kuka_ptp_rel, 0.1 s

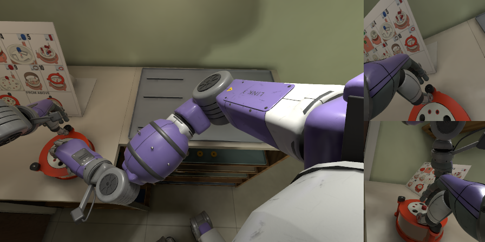R joints 74 10 -109 103 -32 -71 120, 412 180 73, 44 51 -74, 81 14 58, 28, tips 16 27 124, 24 70 126, 7 70 125, -10 40 66. L joints 98 50 -101 109 35 -57 76, 523 160 82, 1 0 -100, -100 7 -1, 31, tips 15 -24 125, 24 -70 126, 7 -70 125, -10 -40 66. Torso joints 464. Base. Head -29 60. Camera 129 -33 534, 44 -25 -86, -49 -87 0

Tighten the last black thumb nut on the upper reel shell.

R: GRIP(58.8)
R: SET_thumb({thumb_x 0.0, thumb_y -1.3, thumb_z -0.1})
L: PTP_REL {A1 -1.54, A2 -3.74, A3 1.80, A4 -1.95, A5 0.33, A6 -9.36, A7 9.59}
L: GRIP(30.8)
